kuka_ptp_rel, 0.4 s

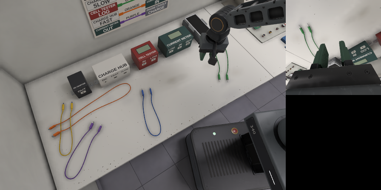R joints 57 26 108 0 46 -137, 297 -366 170, -1 1 -100, 99 -17 -1, 30. Torso joints 519. Base. Camera 619 73 793, -5 -42 -90, -99 13 -1

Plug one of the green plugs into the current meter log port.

PTP_REL {A1 6.90, A2 0.13, A3 9.08, A4 -0.07, A5 -9.20, A6 -6.16}
GRIP(20.0)
